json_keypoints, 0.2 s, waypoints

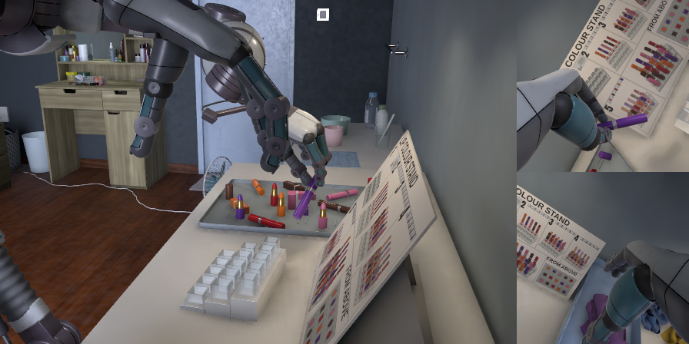R 622 -308 332, 0 0 -100, 100 0 0, 119, tips 21 -14 152, 30 130 154, 6 130 155. L 682 139 162, 33 21 -92, -87 46 -20, 2, tips 21 -42 153, 24 -72 155, 9 -56 79. Base. Camera 793 -796 462, -22 93 -30, 97 23 0
{"right": {"points": [622.1, -308.0, 451.7, 552.7, -308.4, 331.7, 691.7, -308.5, 331.7], "thumb": [21.3, -13.6, 151.9], "index": [29.9, 129.6, 153.6], "middle": [5.7, 130.3, 154.5]}, "left": {"points": [642.8, 113.3, 273.0, 672.3, 143.7, 160.2, 691.3, 133.6, 164.6], "thumb": [21.1, -41.7, 153.2], "index": [24.1, -72.0, 154.7], "middle": [8.9, -56.0, 79.3]}, "base": [0.0, 0.0, 0.000]}

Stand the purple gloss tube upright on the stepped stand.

{"right": {"points": [622.2, -308.6, 451.7, 552.7, -308.6, 331.7, 691.7, -308.6, 331.7]}, "left": {"points": [606.9, 50.3, 283.4, 650.5, 94.0, 180.0, 666.2, 82.1, 183.6], "thumb": [22.9, -51.4, 150.5], "index": [25.1, -63.1, 151.7], "middle": [8.9, -56.0, 78.6]}, "base": [-0.1, -0.1, 0.000]}
